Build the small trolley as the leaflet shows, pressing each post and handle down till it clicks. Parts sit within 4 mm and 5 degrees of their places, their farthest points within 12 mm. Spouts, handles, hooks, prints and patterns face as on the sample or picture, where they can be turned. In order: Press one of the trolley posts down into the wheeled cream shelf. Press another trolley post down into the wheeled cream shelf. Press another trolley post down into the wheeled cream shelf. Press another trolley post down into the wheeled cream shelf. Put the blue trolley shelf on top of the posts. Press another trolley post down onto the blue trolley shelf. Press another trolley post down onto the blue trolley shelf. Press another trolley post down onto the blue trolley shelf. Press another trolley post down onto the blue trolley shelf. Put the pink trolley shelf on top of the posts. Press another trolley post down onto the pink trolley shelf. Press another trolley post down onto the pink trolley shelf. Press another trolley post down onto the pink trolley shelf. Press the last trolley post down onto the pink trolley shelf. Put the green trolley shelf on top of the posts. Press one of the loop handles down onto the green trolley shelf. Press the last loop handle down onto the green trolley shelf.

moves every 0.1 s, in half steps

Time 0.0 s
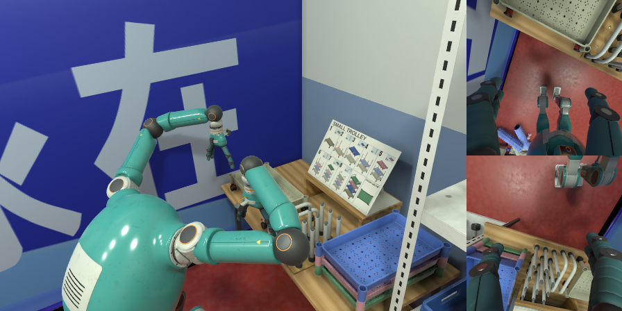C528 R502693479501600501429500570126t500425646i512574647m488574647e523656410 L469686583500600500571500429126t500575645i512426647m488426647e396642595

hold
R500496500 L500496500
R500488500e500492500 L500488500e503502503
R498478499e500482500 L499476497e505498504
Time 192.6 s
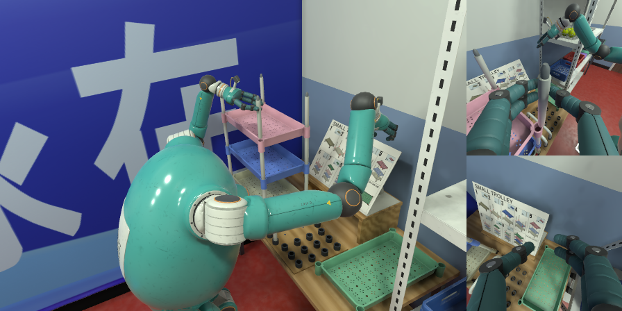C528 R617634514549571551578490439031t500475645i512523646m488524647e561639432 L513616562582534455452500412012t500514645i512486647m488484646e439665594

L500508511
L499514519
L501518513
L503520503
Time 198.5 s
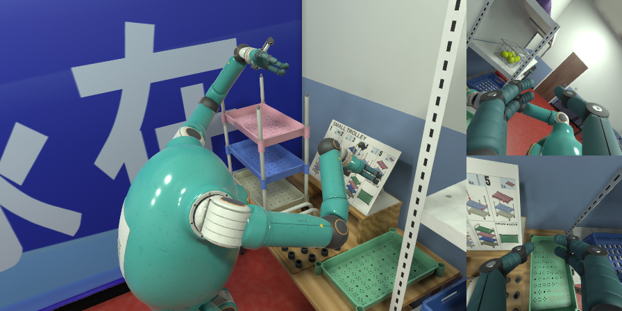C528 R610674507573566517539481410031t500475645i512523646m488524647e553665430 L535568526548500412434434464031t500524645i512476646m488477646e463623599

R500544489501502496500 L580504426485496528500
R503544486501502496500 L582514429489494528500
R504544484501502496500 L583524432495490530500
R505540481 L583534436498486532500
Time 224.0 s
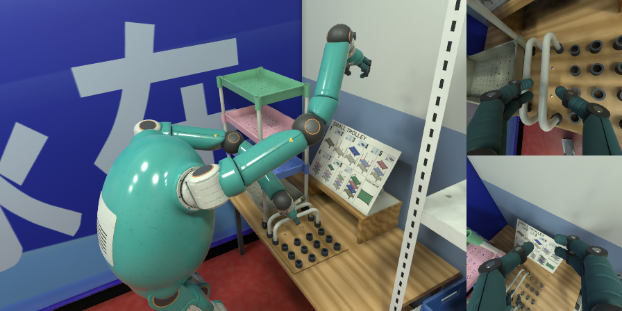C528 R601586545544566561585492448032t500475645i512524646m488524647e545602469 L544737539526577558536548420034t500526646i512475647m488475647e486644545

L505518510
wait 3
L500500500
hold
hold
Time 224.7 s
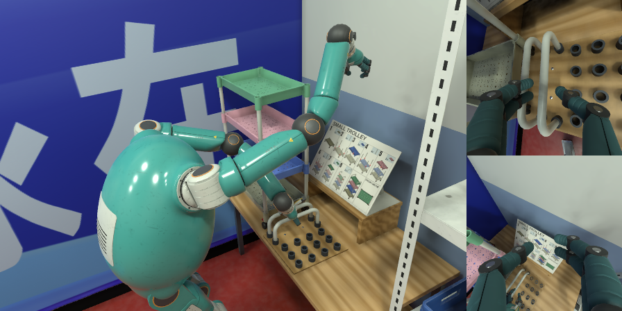C528 R601586545544566561585492448032t500475645i512524646m488524647e545602469 L544738540526577558536548420034t500526646i512475647m488475647e485646545

L500510506
L501520513
L503526519
L506526517
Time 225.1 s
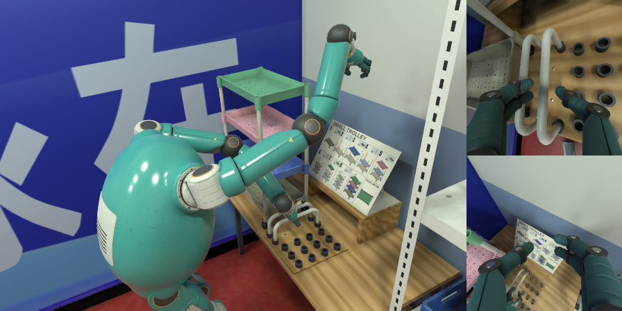C528 R601586545544566561585492448032t500475645i512524646m488524647e545602469 L544742542526577558536548420034t500526646i512475647m488475647e484649546

L506524517
L507518516
L505510510
L501504503
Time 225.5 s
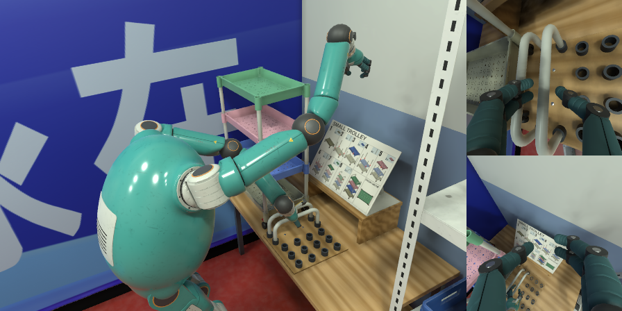C528 R601586545544566561585492448032t500475645i512524646m488524647e545602469 L545746545526577558536548420034t500526646i512475647m488475647e483653545

hold
Lt500495500i500504500m500505500
Lt500488500i500512500m500512500
Lt500496499i500503499m500503499
Lt500497500i500502500m500503500
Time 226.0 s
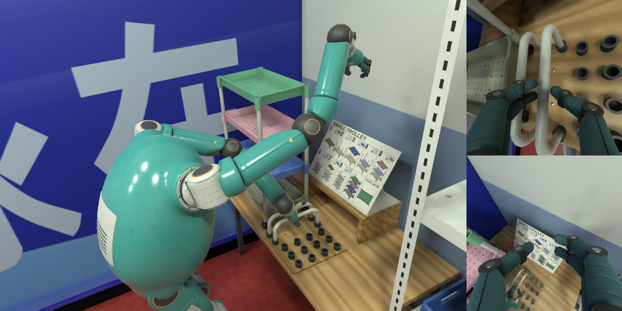C528 R601586545544566561585492448032t500475645i512524646m488524647e545602469 L545746545526577558536548420020t500519645i512482646m488482646e483653545

Lt500499500i500501500m500501500
Lt500493498i500505499m500506499
Lt500497500i500503500m500503500
Lt500499500i500501500m500501500
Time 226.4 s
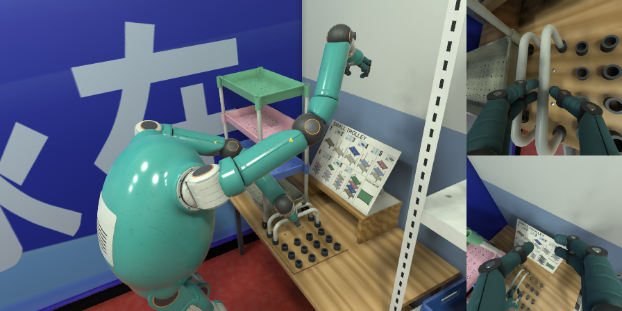C528 R601586545544566561585492448032t500475645i512524646m488524647e545602469 L545746545526577558536548420014t500516645i512485646m488485646e483653545

Lt500496498i500503499m500504498
Lt500491496i500506498m500508497
Lt500489496i500507498m500509497
hold
Li500507498
Lm500509497
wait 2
L500480500
L500460500
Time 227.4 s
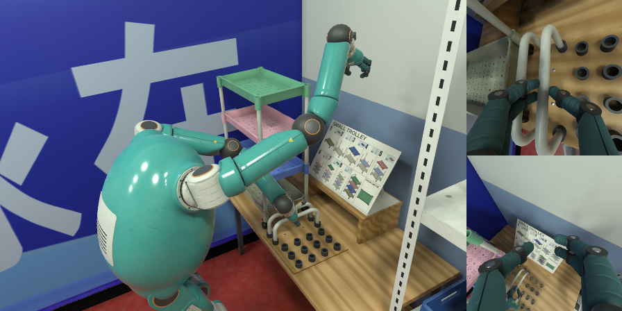C528 R601586545544566561585492448032t500475645i512524646m488524647e545602469 L545745545526577558535548420012t500515645i512485646m488485646e484652546

L500436500
L499422497499500502500
L501404498500500504500
L500404496502498505500
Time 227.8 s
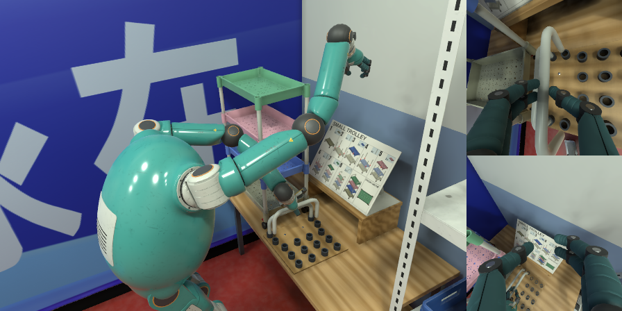C528 R601586545544565561585492448032t500475645i512524646m488524647e545602469 L546728545526577558535548420012t500515645i512485646m488485646e486638551

L500438496
L499478497
hold
hold
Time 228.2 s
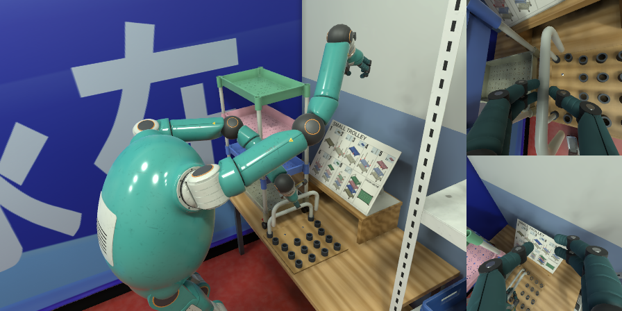C528 R601586545544566561585492448032t500475645i512524646m488524647e545602469 L545720544524577559535549420012t500515645i512485646m488485646e487632552

L498454499502502501500
L493408497
L490386498500504500500
L486392499500506500500e487410523
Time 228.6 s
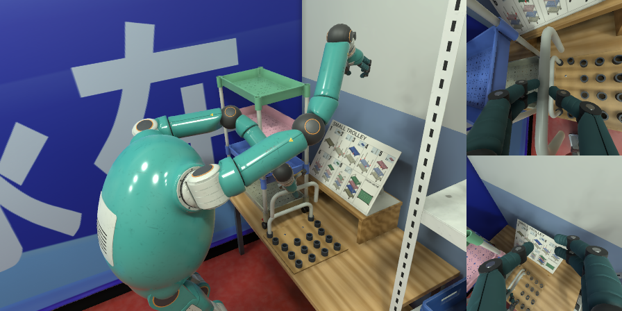C528 R601586545544565561585492448032t500475645i512524646m488524647e545602469 L544705544526577559533550420012t500515645i512485646m488485646e486620556

L485390500500506500500
L486390499499506497500
L485390500500508496500
L482390502500508496500
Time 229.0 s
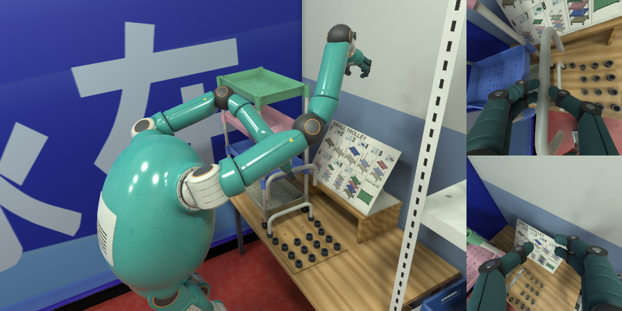C528 R601586545544565561585492448032t500475645i512524646m488524647e545602469 L541681544531576557530549418012t500515645i512485646m488485646e481601562

L482390502498510495500
L482392502496510494500
L480392501496510494500
L480392503498510495500
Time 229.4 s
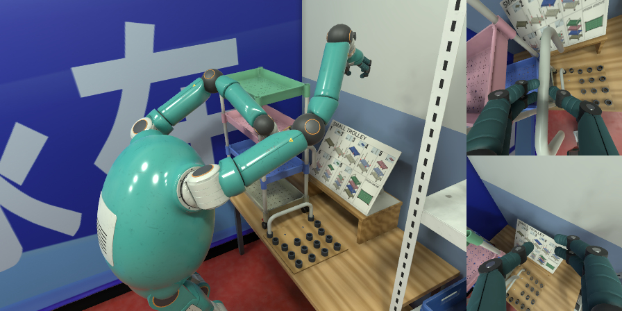C528 R601586545544565561585492448032t500475645i512524646m488524647e545602469 L538657544538576552526546415012t500515645i512485646m488485646e471586569

L480392503498512493500e446438524
L480390503497512492500e442440522
L479390505497512492500
L478394506497510492500
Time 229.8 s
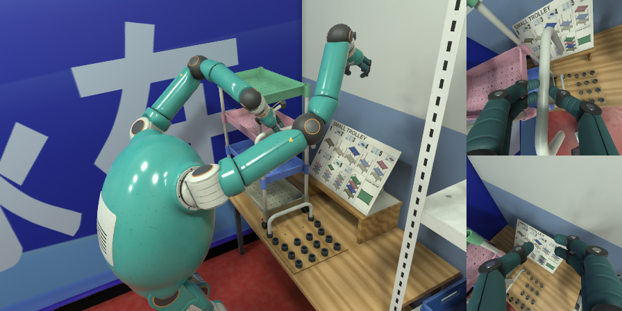C528 R601586545544565561585492448032t500475645i512524646m488524647e545602469 L533633545547575547520542412012t500515645i512485646m488485646e459574574

L476394512497510492500
L476394516496510494500
L475396525496510494500
L474398533498508495500
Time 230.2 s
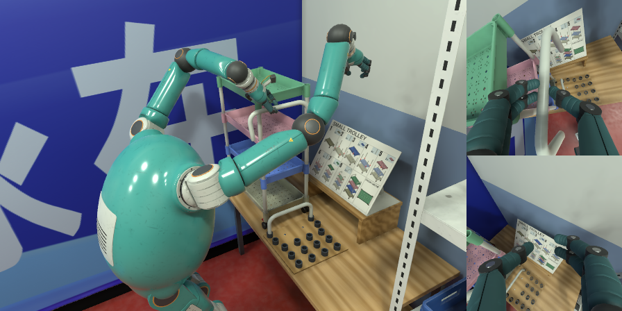C528 R601586545544565561585492448032t500475645i512524646m488524647e545602469 L528611548554573541516539409012t500515645i512485646m488485646e447568580

L473400541498506495500e439480525
L471406547498506495500e441484524
L470414559e445492526
L470422570
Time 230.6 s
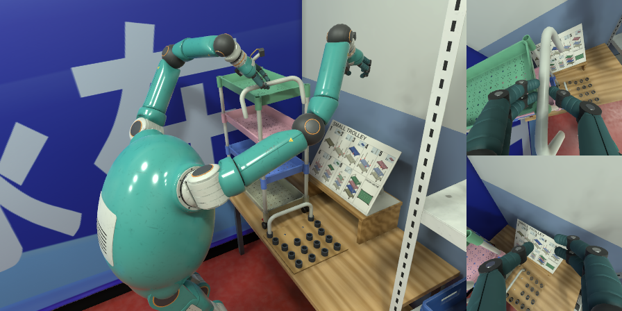C528 R601586545544565561585492448032t500475645i512524646m488524647e545602469 L522590559558572537513537408012t500515645i512485646m488485646e434564586

L471432579500498500500
L472436583500496500500
L471446590499494502500
L471454596501494503500
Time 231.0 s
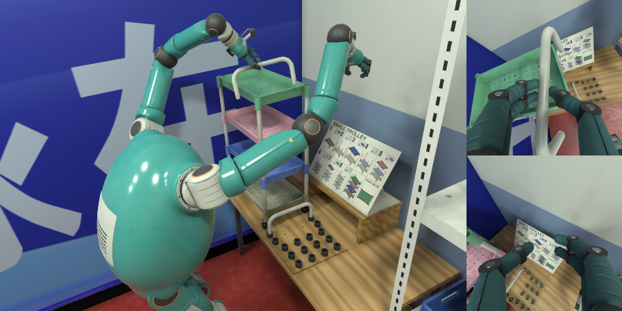C528 R601586545544565561585492448032t500475645i512524646m488524647e545602469 L516576577557573538515537408012t500515645i512485646m488485646e426566592

L471464600502492505500e469506518
L473470601502490505500e475506514
L473474601502490505500e480508513
L476482605502490505500e487510512
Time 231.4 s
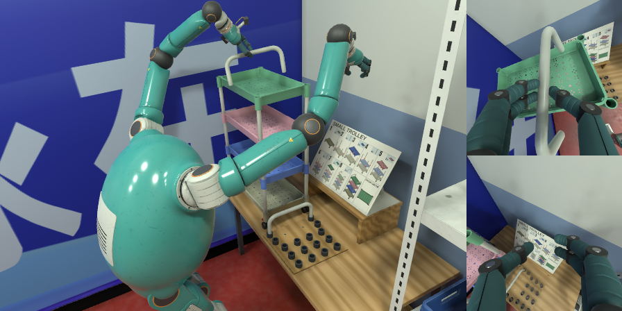C528 R601586545544566561585492448032t500475645i512524646m488524647e545602469 L510570599552574543519538410012t500515645i512485646m488485646e421567595

L475484606502488505500
L475490606504488506500
L478494605504486506500
L478498605503486508500
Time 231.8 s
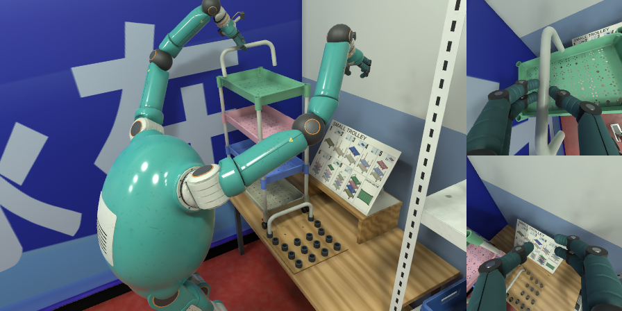C528 R601586545544565561585492448032t500475645i512524646m488524647e545602469 L505567622544576548525541412012t500515645i512485646m488485646e420569597

L480502606503486508500
L479502608503486508500
L479504608505486509500
L480506606505486509500
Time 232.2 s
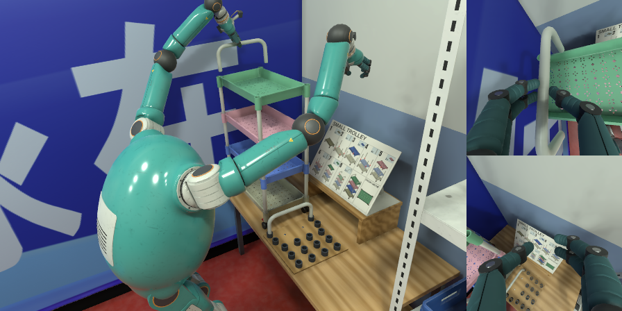C528 R601586545544566561585492448032t500475645i512524646m488524647e545602469 L500568645534577554531545416012t500515645i512485646m488485646e425571597

L482510596504488506500
L485516582502490505500
L491522555503492503500
L496526526
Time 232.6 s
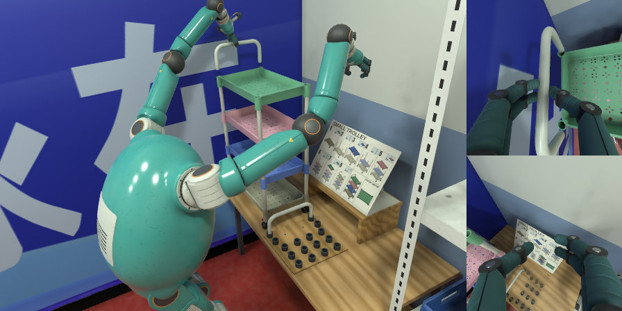C528 R601586545544566561585492448032t500475645i512524646m488524647e545602469 L497572663527578557535547419012t500515645i512485646m488485646e432573596

L498516510
L499506502
hold
L501500498
